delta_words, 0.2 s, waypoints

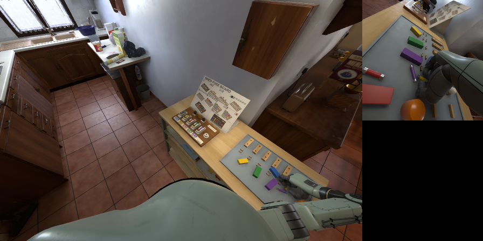R 606 783 155, 0 100 1, -38 -1 92, 11, tips 22 35 128, 24 77 129, 8 52 89, -13 48 80. Base. Camera 1614, 0 76 65, 100 0 0

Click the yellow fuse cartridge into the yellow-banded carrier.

R down 8 tipaway 0 open 1t500500500i500501501m500500500r500500500 B500500500
